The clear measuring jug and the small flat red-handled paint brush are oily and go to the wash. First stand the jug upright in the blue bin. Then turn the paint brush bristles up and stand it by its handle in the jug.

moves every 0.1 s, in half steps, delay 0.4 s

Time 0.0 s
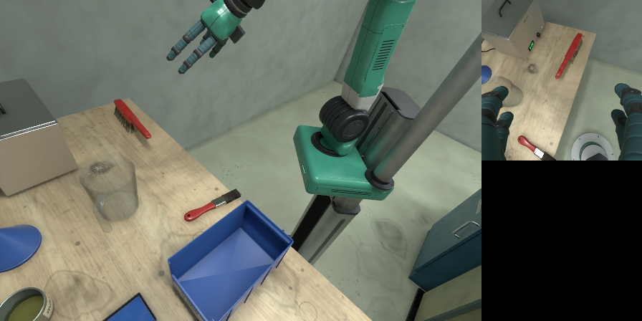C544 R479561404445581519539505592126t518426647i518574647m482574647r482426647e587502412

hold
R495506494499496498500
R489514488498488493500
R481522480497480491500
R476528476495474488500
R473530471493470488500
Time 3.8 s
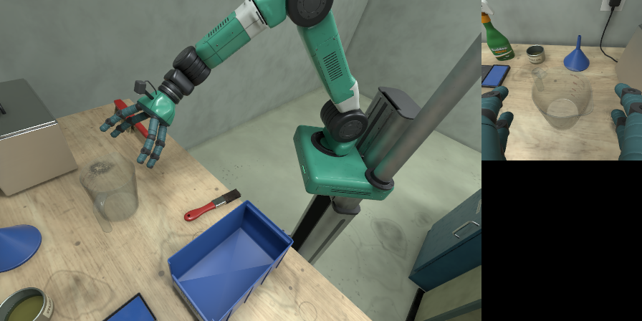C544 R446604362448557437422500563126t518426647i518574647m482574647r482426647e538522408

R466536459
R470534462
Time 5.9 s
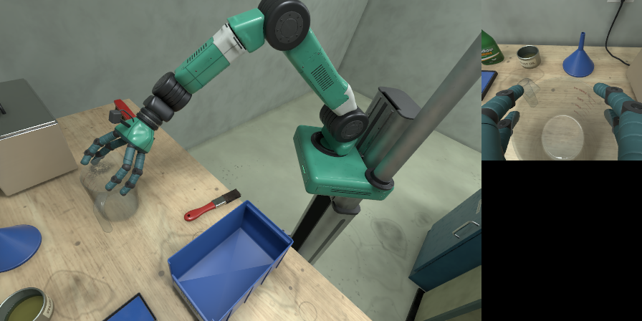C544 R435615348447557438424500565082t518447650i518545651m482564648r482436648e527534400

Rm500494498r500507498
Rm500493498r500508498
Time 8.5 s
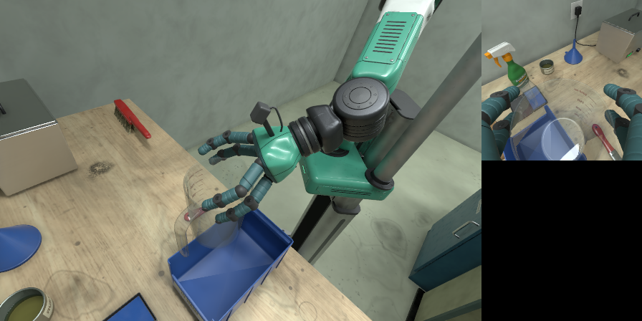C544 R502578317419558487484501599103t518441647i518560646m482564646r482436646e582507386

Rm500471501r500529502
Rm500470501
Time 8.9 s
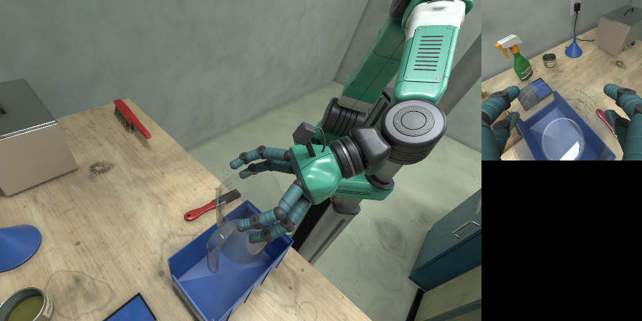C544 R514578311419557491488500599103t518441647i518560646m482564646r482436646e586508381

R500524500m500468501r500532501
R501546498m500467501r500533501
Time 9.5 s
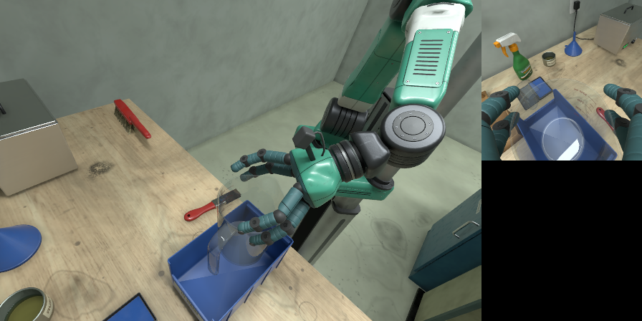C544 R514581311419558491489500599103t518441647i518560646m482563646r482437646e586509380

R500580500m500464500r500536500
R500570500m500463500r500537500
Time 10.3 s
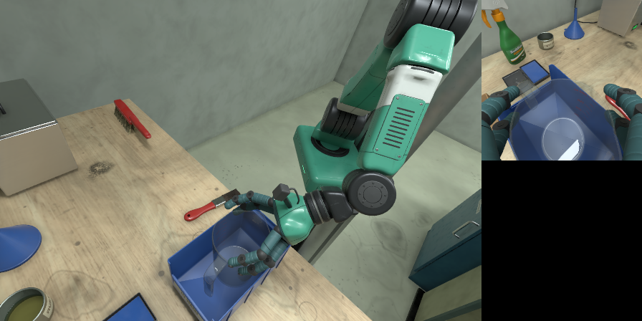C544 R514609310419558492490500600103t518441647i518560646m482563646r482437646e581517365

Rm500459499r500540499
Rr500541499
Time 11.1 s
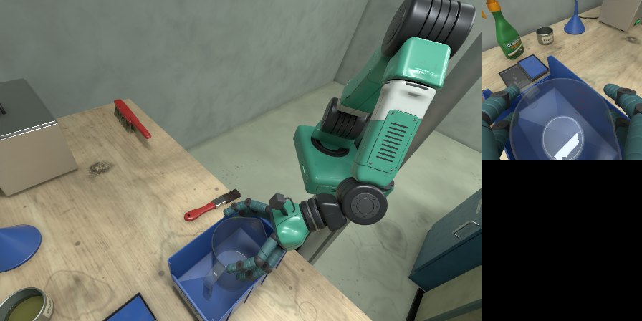C544 R514615310419558492490500599103t518440647i518560646m482564646r482437646e580520361

Rm500499500r500501500
hold
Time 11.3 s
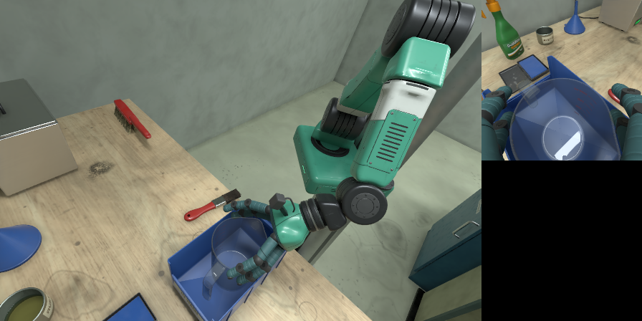C544 R514615310419558492490500599125t518430647i518571647m482572647r482428647e580520361

hold
R504498501
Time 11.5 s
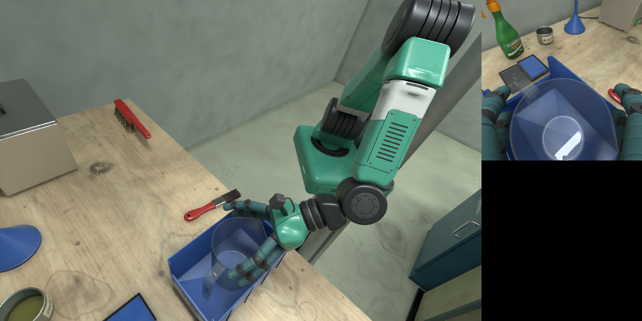C544 R514615310419558492490500599126t518428647i518574647m482575647r482425647e580520361

R518482501
R536466505
R548452508498496499500
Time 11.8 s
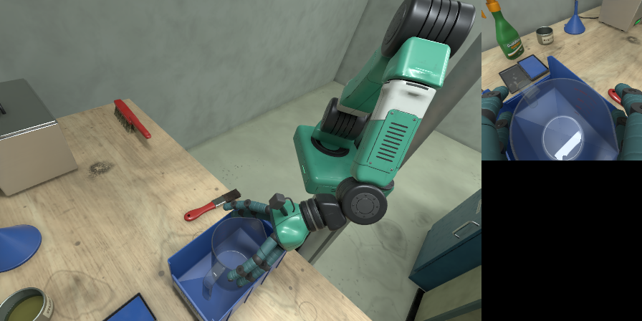C544 R514615310419558492490500599126t518427647i518574647m482574647r482426647e580520361

R550450515496490499500
R538454528493480494500
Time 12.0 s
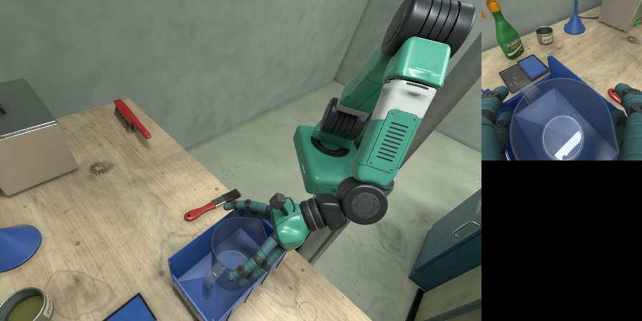C544 R514615311419558492490500599126t518427647i518574647m482574647r482426647e580520361

R524462545488472490500
R501476567486468485500
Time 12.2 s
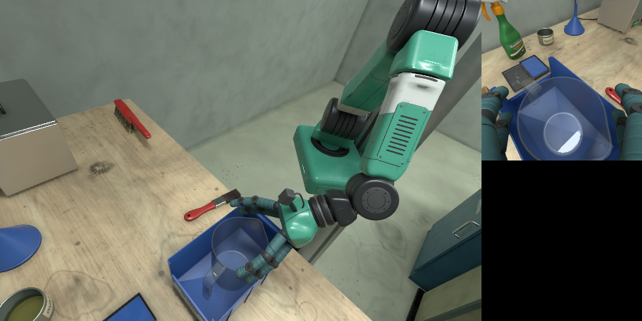C544 R518610311419558492490500599126t518427647i518574647m482574647r482426647e583518363

R485490579487470479500
R475500582491474474500
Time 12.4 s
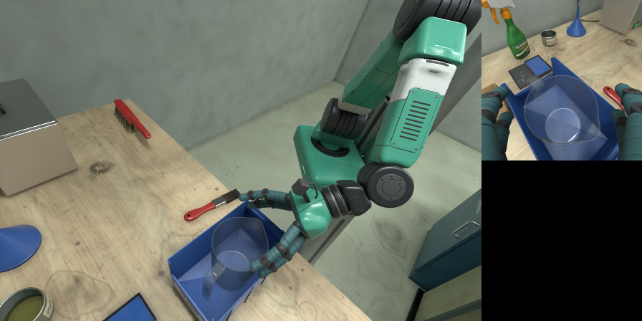C544 R523605313419558487485502599126t518427647i518574647m482574647r482426647e586514368

R474506580493478473500
R476510579498482472500
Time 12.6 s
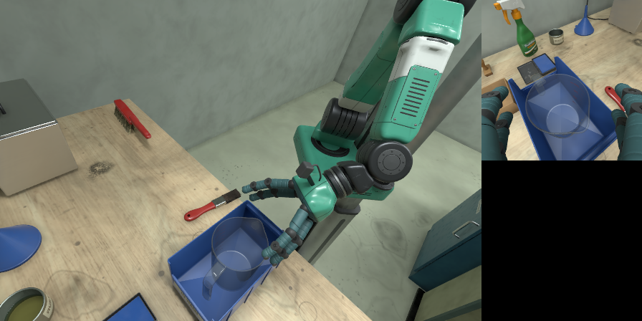C544 R525602317424560476475507597126t518426647i518574647m482574647r482426647e588509378

R478512573502484473500
R483512556504490478500
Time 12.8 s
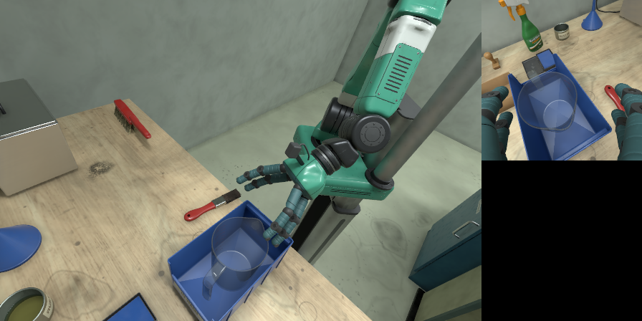C544 R523601325431564466466513593126t518426647i518574647m482574647r482426647e588505389

R490510534506494487500
R495506515504496493500
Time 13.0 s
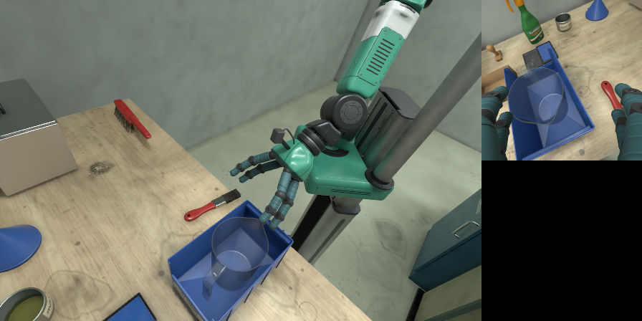C544 R521602333440569460461518590126t518426647i518574647m482574647r482426647e588503398

R495504509502496494500
R495504511502496494500
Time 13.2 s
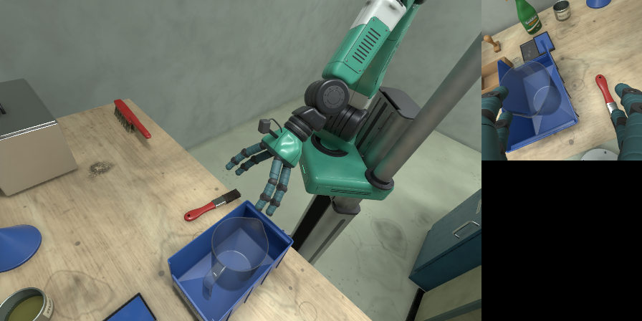C544 R519603340449575458458521588126t518426647i518574647m482574647r482426647e588503404

R493506517504496493500
R494506519506496493500
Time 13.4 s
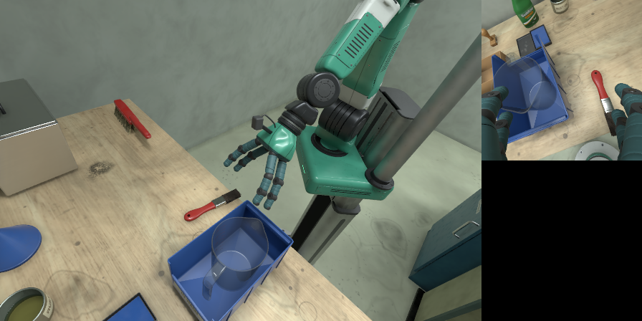C544 R518604342452577458458521588126t518426647i518574647m482574647r482426647e588502405

R494506519506498493500
R494508521507496490500
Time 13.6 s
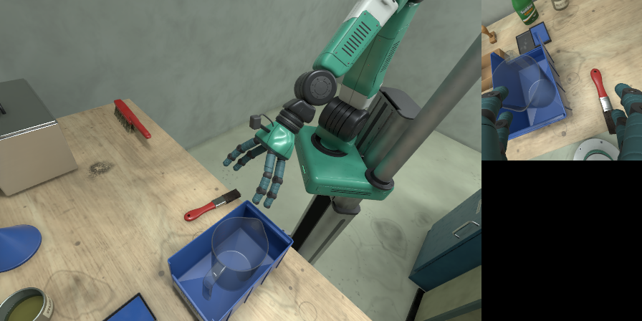C544 R518604343455579458457522588126t518426647i518574647m482574647r482426647e588502405

R490514533515492484500
R486520546521488479500
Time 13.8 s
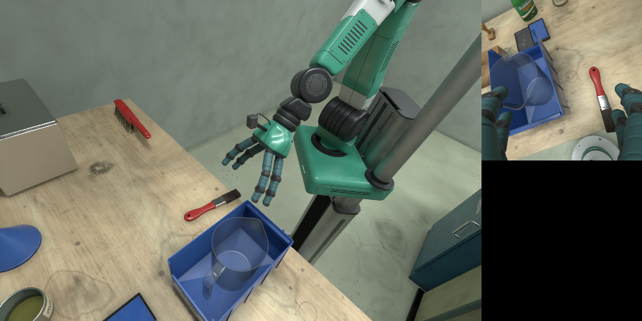C544 R518605345457580458456522587126t518426647i518574647m482574647r482426647e587502406

R487526550526486476500
R490528547528486475500
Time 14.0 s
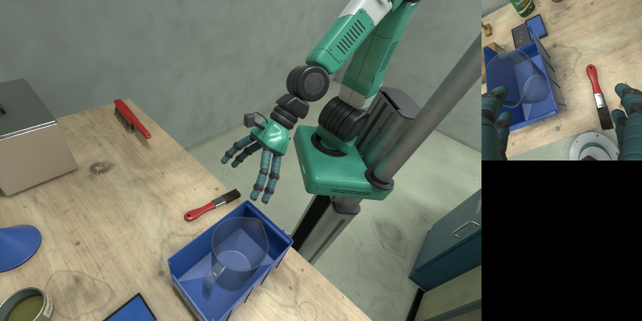C544 R517606347459582460456521587126t518426647i518574647m482574647r482426647e587502406

R492530541532486478500
R493530538531488480500
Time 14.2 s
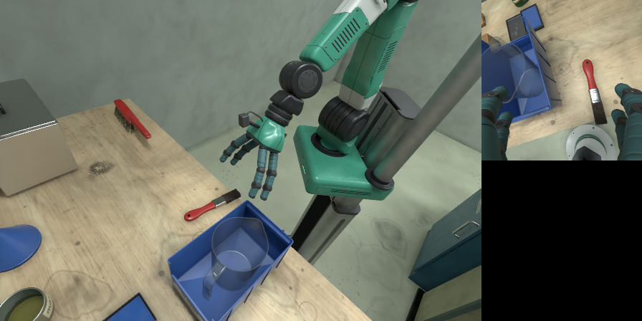C544 R516607350466587463454519587126t518426647i518574647m482574647r482426647e585503406

R495530532529488481500
R496528528525490485500
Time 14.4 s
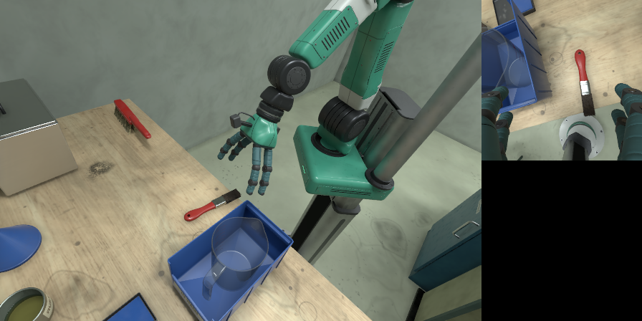C544 R515610356475592470451515586126t518426647i518574647m482574647r482426647e582503405

R498526522522492488500
R500520515517494491500
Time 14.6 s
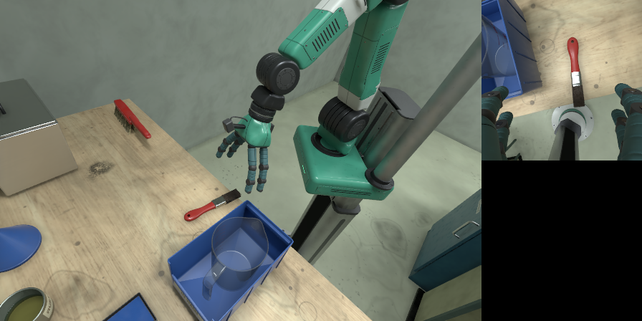C544 R515613360483596479448509585126t518426647i518574647m482574647r482426647e577504403

hold
R499504502
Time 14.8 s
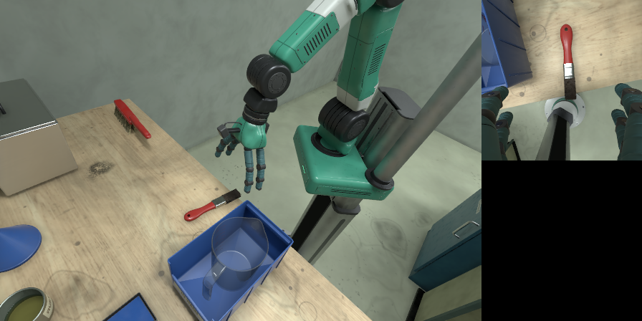C544 R514616363490599487445505583126t518426647i518574647m482574647r482426647e573506401

hold
hold
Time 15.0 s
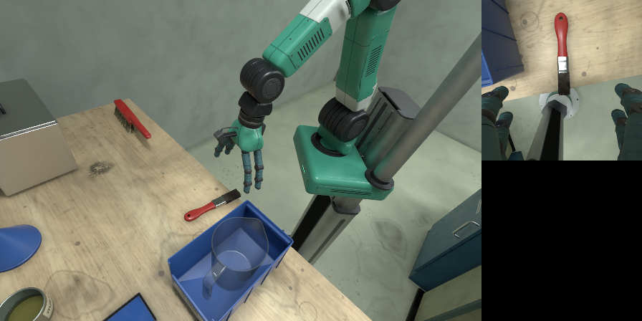C544 R514618366494600495443501582126t518426647i518574647m482574647r482426647e569507399

R500516500t500502500i500498500m500497500r500503500
R502532501t500512500i500488500m500488500r500512500
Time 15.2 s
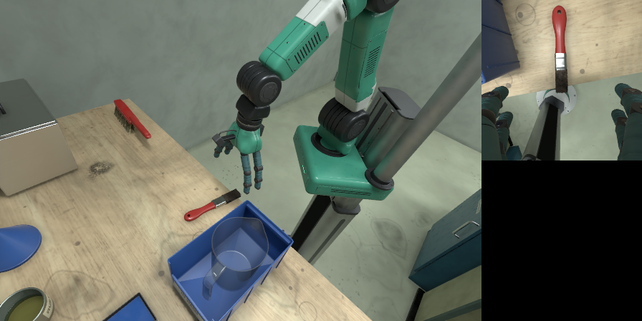C544 R514619366495600497442500582126t518426647i518574647m482574647r482426647e568508397

R502546501t500512500i500488500
R501548498t500510499i500489499m500490499r500510499
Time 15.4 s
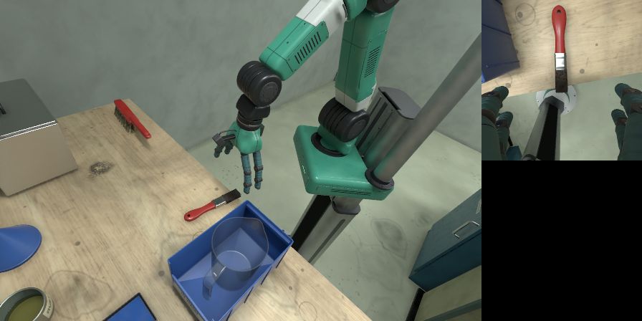C544 R514619367495600497442500582126t518426647i518574647m482574647r482426647e567508397

R502550501500498500500t500506499i500489499m500490499r500510499
R502548501t500505500i500488500m500489500r500511500
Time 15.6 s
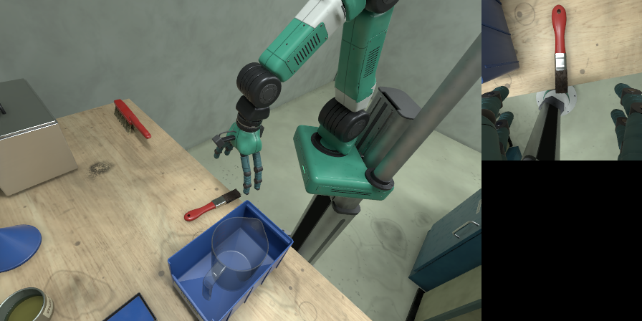C544 R514620366495600497442500582126t518427647i518573647m482573647r482426647e567508397

R502548501t500505500i500487500m500488500r500512500
R500544500t500506500i500487500m500488500r500512500
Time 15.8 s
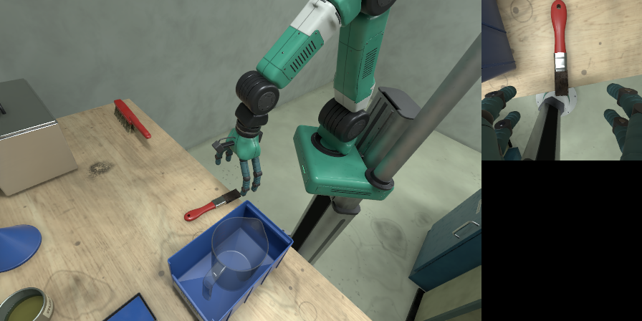C544 R515626367495600497442500582109t518438647i518563647m482563647r482437647e565509396

R500542500t500507500i500488500m500489500r500512500
R500538500t500508500i500495500m500488500r500512500
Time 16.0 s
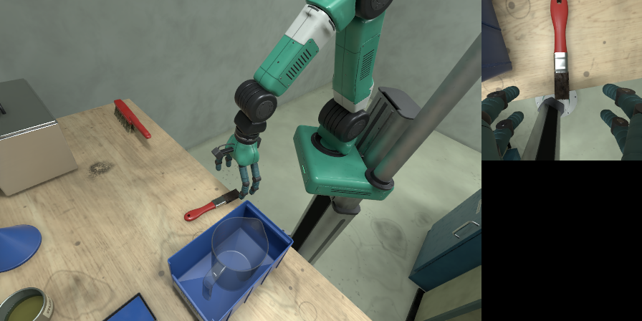C544 R515631367495600497442500581100t518441646i518557646m482557647r482442647e562511394

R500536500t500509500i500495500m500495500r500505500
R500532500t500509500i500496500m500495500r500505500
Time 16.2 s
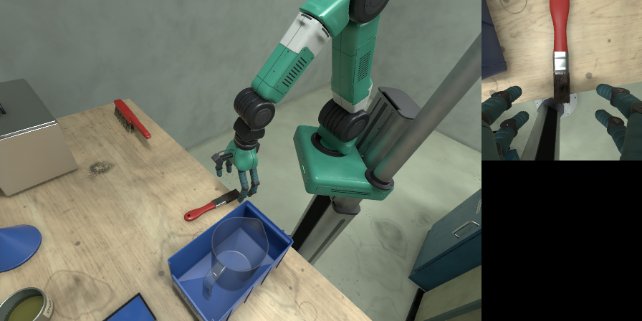C544 R515634367495600497441500581092t518443646i518551646m482552647r482448647e559513392

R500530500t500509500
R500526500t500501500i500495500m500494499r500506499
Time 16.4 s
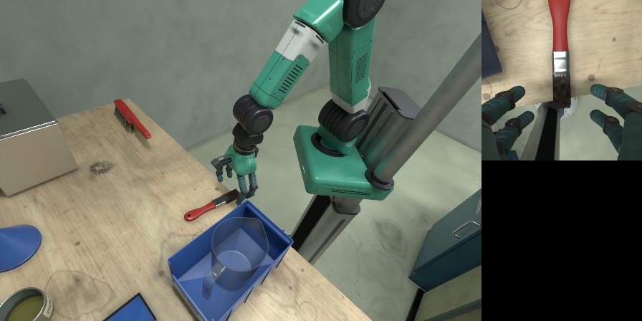C544 R515640367495600497441500581077t518449646i518542646m482544647r482456647e556515391

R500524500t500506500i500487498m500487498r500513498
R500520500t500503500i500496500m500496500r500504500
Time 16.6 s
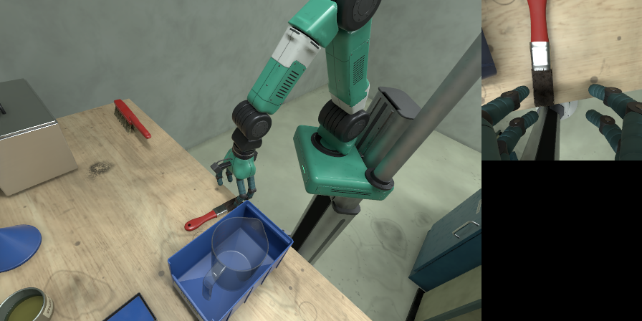C544 R515643367495600497441500581070t518454646i518540646m482539647r482461647e553516389

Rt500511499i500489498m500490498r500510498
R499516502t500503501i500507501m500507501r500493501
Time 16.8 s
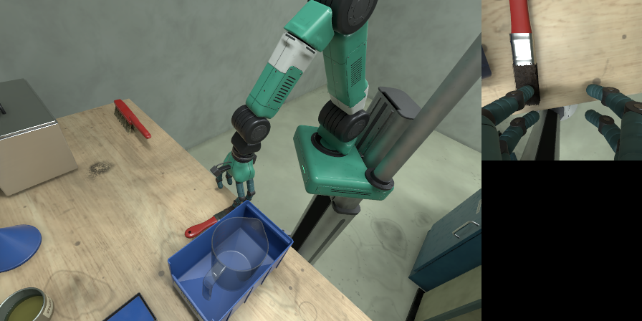C544 R515646367495600497441500581063t518460646i518538646m482538647r482462647e551518388

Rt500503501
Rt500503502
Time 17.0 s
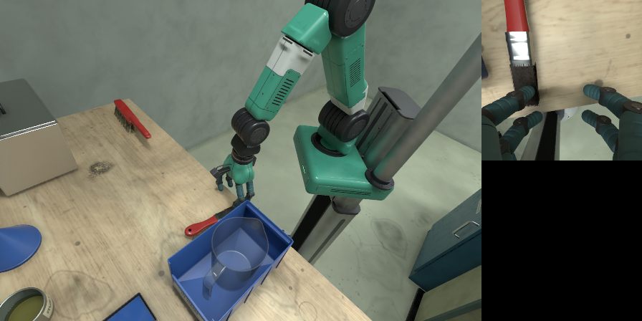C544 R515647366495600496441500581056t518460646i518532646m482531646r482469646e550519387

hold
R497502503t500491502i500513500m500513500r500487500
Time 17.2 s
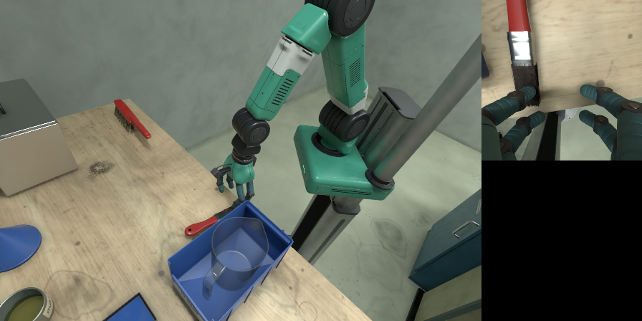C544 R515648366495600495441501581051t519461645i518529645m482529645r482472645e550519387

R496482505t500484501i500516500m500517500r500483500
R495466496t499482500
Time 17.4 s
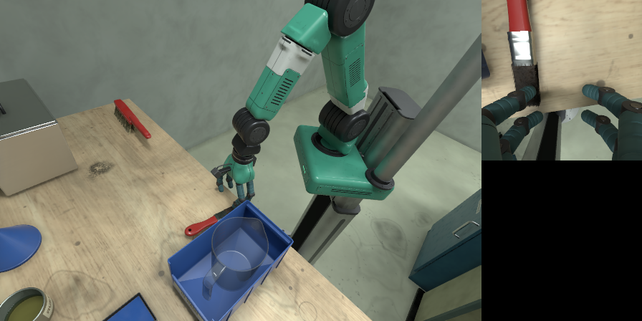C544 R515648366495600494441502581058t519461646i518535646m482535646r482466646e550519388

R498456479504502499500t499486499i500508500
R500466466t500498499
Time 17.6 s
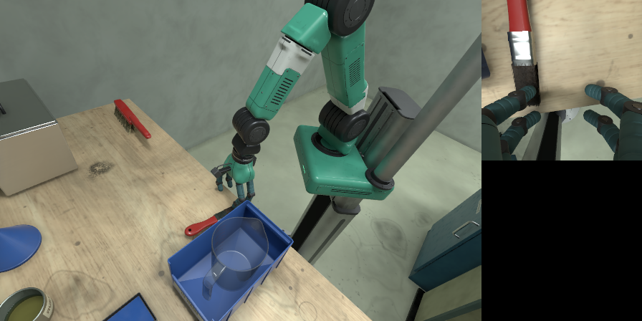C544 R515647366495600494441502581060t519461646i518537646m482537647r482463647e550519388

R495480461502504501500t500503500
R495490469
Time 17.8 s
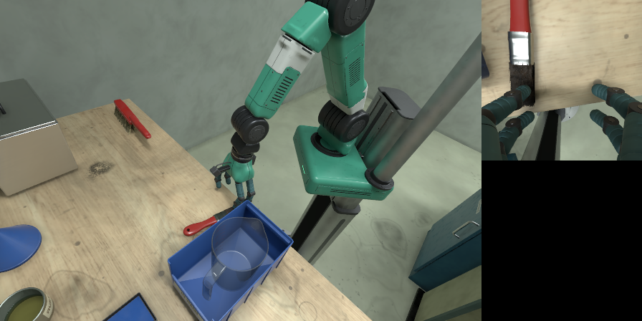C544 R514645367496600495441501581082t519450648i518548647m482548647r482452647e550518388

hold
Rt500501500
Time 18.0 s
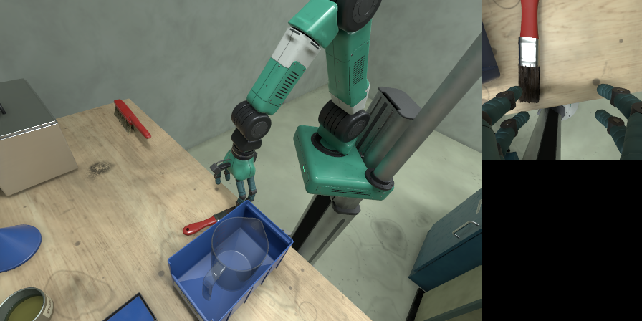C544 R514641364496600497442500581094t518442647i518552647m482552647r482448647e553517389

hold
hold
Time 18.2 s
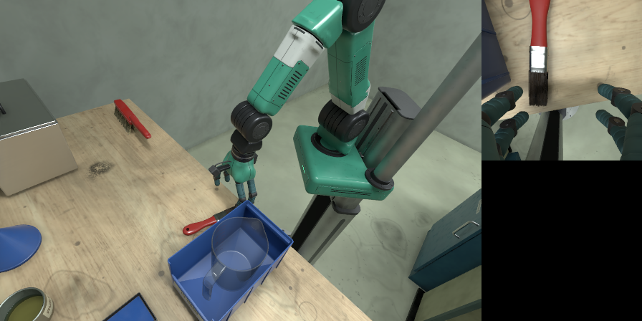C544 R514640361495600497443500582091t518445647i518553647m482553647r482447647e555516387

R502510499500506500500t500496500i500504500m500504500r500496500
R503518497500512500500
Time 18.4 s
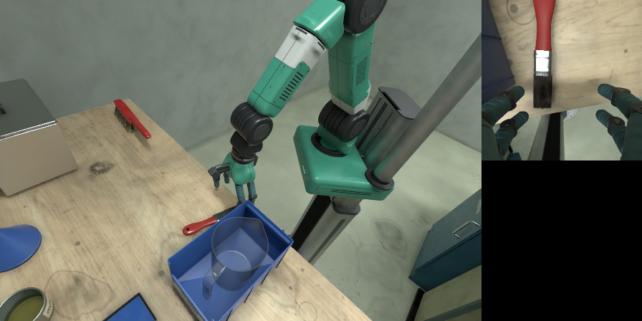C544 R514639359495600497443499582090t518446647i518553647m482553647r482447647e555516386

R503526497500512500500
R501528498500510500500
R500530500
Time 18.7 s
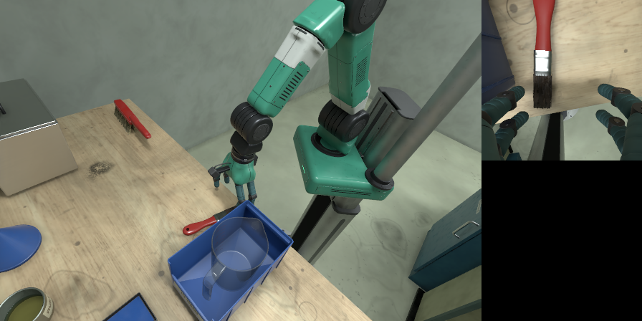C544 R514639359495600497443500582090t518447647i518553647m482553647r482447647e555516386

R500528500
R500526500
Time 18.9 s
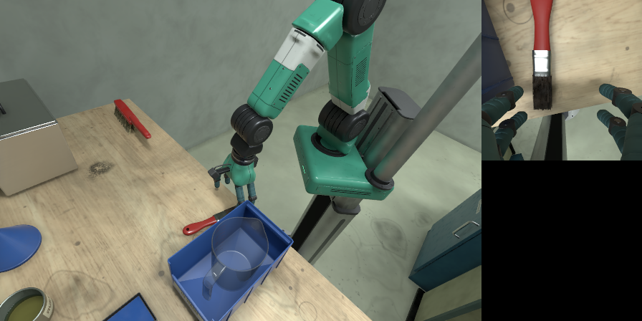C544 R514641359495600498446500584095t518444647i518555647m482555647r482445647e554517385

R500520500
R500512500
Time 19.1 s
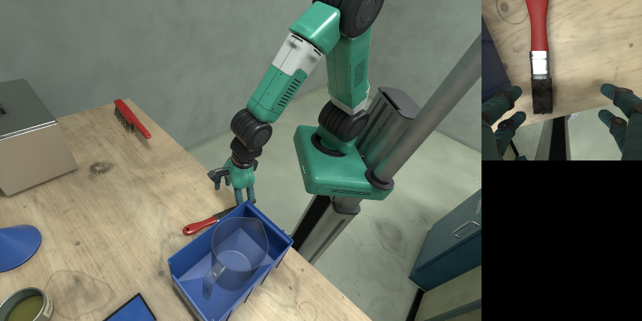C544 R514643359495600498449499586097t518443647i518556647m482556647r482444647e553518384

hold
hold
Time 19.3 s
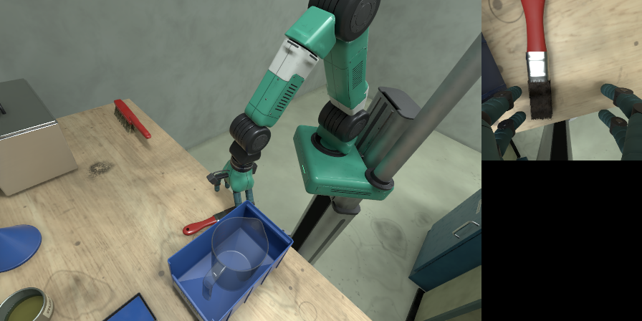C544 R514646359495600498450499587097t518443647i518556647m482557647r482444647e551520383

Rt500507500i500495500m500494500r500506500
Rt500513500i500489500m500488500r500512500
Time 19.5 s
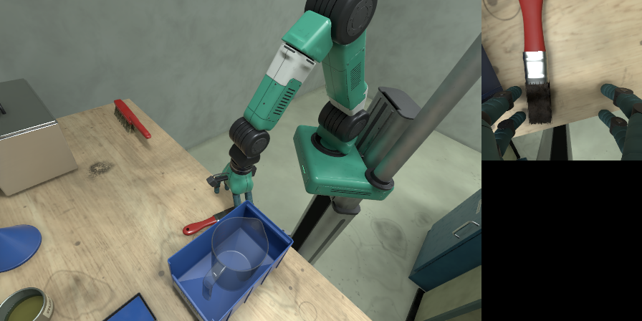C544 R514648359495600498450499587097t518443647i518556647m482557647r482444647e549521382

Ri500489500m500488500r500512500
Ri500489500m500488500r500513500
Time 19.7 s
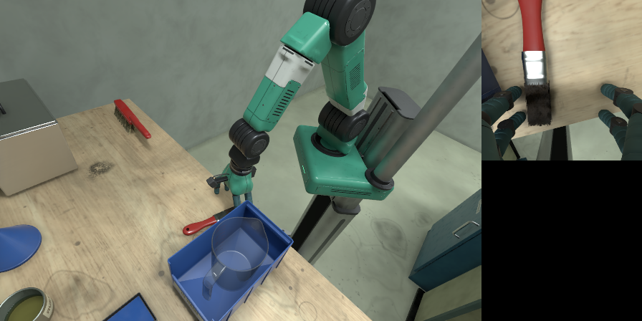C544 R514649359495600498450500587097t518443647i518556647m482557647r482444647e549521382

Rt500503500i500489500m500488500r500513500
Rt500503500i500488500m500488500r500512500
